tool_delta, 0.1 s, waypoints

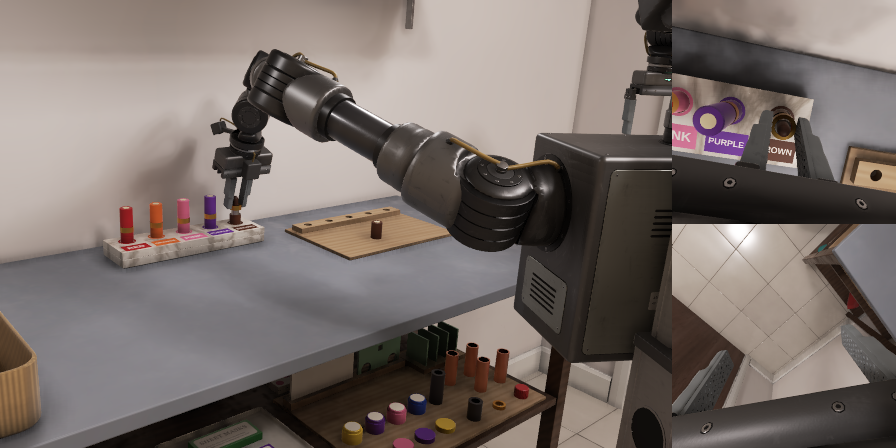R 689 197 1475, 0 100 0, -98 0 -17, 110. L -193 381 1403, -19 95 24, 79 0 62, 23. Base. Camera 460, 1 29 96, 100 -5 0

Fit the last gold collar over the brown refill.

R500500500 L498500509500499500515 B500500500
